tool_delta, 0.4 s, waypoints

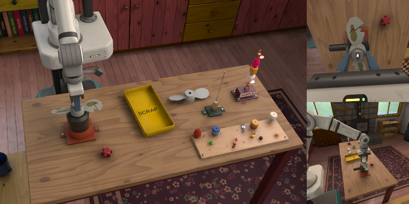R -204 1002 908, 0 100 -1, 29 -1 -96, 43. Camera 1176, 5 73 68, 100 -7 0

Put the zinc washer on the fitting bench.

R501500500500500500457
